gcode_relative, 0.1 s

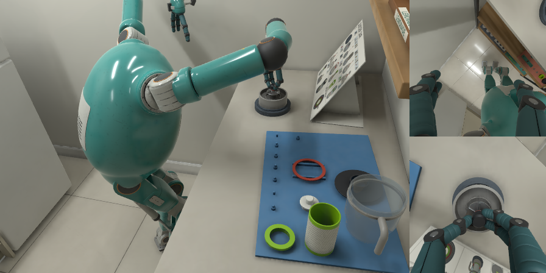R 535 -111 105, 0 0 -100, 5 100 0, 16, tips 0 -17 144, 12 15 145, -12 18 146. L 286 236 278, 0 0 -100, 0 -100 0, 126, tips 0 75 145, 12 -74 147, -12 -74 147. Base. Camera -142 -1112 767, 27 75 -60, 91 -40 -9

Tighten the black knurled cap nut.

T1 G91 G1 X-0.4 Y-0.1 Z0.0 A0.0 B0.0 C-11.6 S1.3
